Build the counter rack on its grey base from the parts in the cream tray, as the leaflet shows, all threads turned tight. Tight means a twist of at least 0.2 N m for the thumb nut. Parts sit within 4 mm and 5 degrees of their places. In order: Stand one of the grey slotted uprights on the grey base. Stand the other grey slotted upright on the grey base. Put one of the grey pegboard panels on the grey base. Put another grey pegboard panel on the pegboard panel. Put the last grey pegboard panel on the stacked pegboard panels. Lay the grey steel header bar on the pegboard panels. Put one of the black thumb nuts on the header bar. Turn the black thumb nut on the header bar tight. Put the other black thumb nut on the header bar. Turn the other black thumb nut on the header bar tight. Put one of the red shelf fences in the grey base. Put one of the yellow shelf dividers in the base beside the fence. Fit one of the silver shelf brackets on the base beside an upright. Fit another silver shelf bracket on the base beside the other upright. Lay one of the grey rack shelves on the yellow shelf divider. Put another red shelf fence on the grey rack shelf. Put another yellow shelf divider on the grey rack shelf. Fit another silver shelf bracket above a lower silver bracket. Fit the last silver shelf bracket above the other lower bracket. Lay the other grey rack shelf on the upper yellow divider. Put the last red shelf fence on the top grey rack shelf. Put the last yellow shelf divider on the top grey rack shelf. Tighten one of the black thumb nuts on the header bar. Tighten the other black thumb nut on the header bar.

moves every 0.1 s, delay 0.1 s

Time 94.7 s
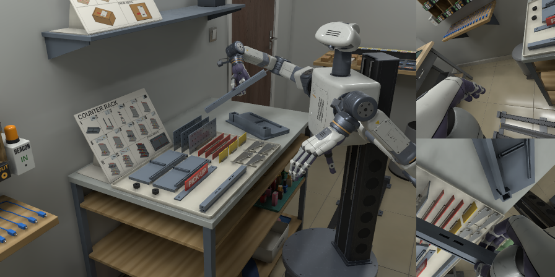C524 R531637708470534411561579509016t515532624i523563625m505563625r490543556l479538554e599627784 L574637503500600500599500514096t515512623i521394624m504394625r487393622l472396602e658644509

R502494532491514487500
R502495532491514487500
R502495531491514488500
R503496530491514488500
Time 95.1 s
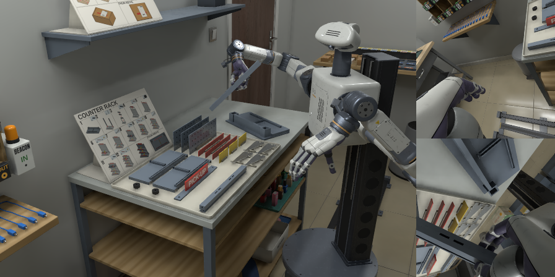C524 R531635719460529413572569490016t515532624i523563625m505563625r490543556l479538554e607624785 L574637503500600500599500514096t515512623i521394624m504394625r487393622l472396602e658644509

R503497529491514488500
R503498529492514487500
R502499529492514487500
R502499528492514488500
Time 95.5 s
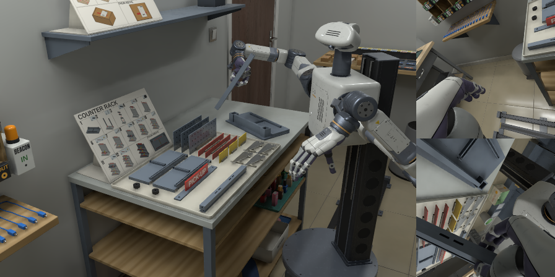C524 R532633732448527419578553468016t515532624i523563625m505563625r490543556l479538554e616619785 L574637503500600500599500514096t515512623i521394624m504394625r487393622l472396602e658644509

R502501528492515488500e517494499
R503501527492515488500e517496499
R503502526491515488500e517493498
R503502526491515489500e516491498
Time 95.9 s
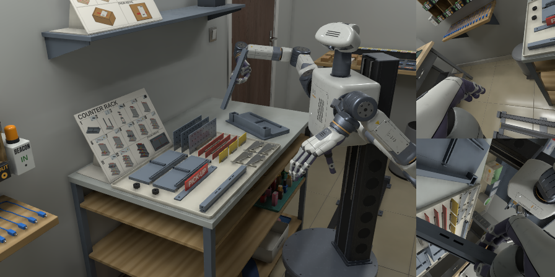C524 R532634743438528427577535447016t515532624i523563625m505562625r490543556l479538554e622617785 L574637503500600500599500514096t515512623i521394624m504394625r487393622l472396602e658644509

R503504525492515488500
R504504524492515489500
R504506523492515489500
R503507521493514490500
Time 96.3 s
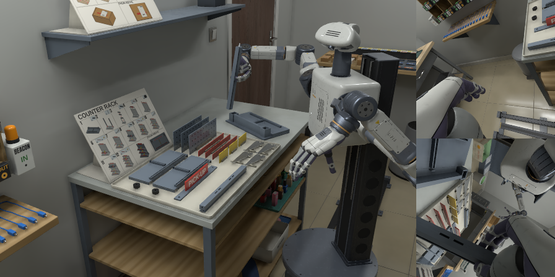C524 R533635753428531438568516429016t516532624i523563625m505562625r490543556l479538554e628613784 L574637503500600500599500514096t515512623i521394624m504394625r487393622l472396602e658644509

R502509517494511492500
R502510512496508494500
R501509507
R501506502
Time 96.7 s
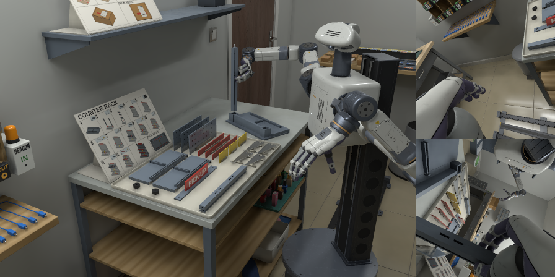C524 R534639761423534447557502418016t516532624i523563625m505562625r490543556l479538554e632611783 L574637503500600500599500514096t515512623i521394624m504394625r487393622l472396602e658644509

R500503500500500500500
hold
hold
hold
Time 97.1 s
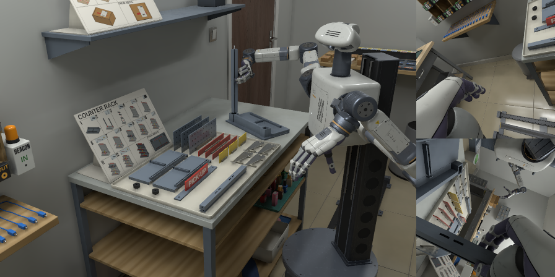C524 R534641762422535447556501417016t516532624i523563625m505562625r490543556l479538554e632611783 L574637503500600500599500514096t515512623i521394624m504394625r487393622l472396602e658644509

hold
R498500500
R497501500
R498502500
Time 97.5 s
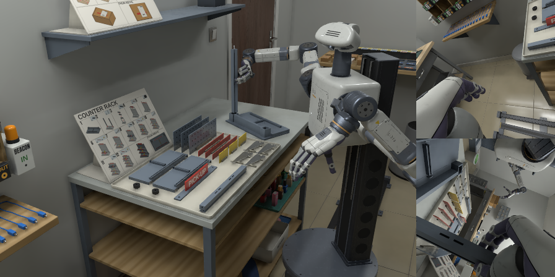C524 R534641762422535447556501417016t516532624i523563625m505562625r490543556l479538554e632611783 L574637503500600500599500514096t515512623i521394624m504394625r487393622l472396602e658644509

R500504500
R501505500
R500505500
R500505500
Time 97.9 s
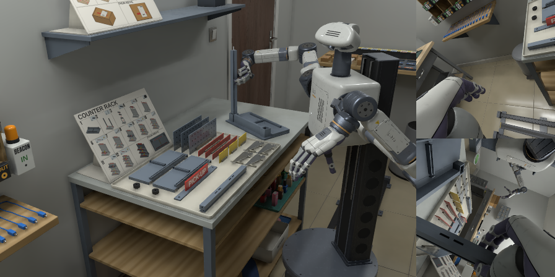C524 R533642762422535447556501417016t516532624i523563625m505562625r490543556l479538554e631612784 L574637503500600500599500514096t515512623i521394624m504394625r487393622l472396602e658644509

R500506500
R501506499
R502506498501499501500
R502505498
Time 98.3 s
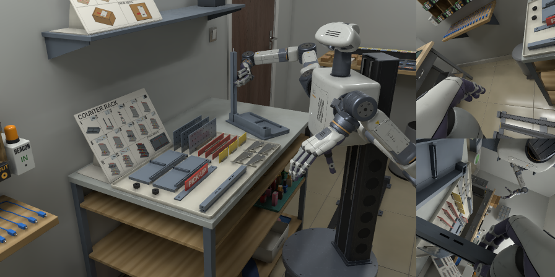C524 R533645762422535447556501417016t516532624i523563625m505562625r490543556l479538554e631612784 L574637503500600500599500514096t515512623i521394624m504394625r487393622l472396602e658644509

R501505499
R501505500
R500506500
R500505500
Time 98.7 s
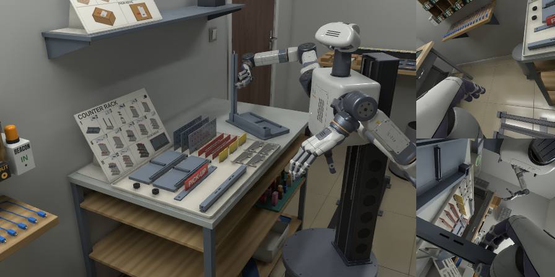C524 R534647761422534447557502418016t516532624i523563625m505562625r490543556l479538554e631612784 L574637503500600500599500514096t515512623i521394624m504394625r487393622l472396602e658644509

R500505500
R501505500
R501506500
R500506500
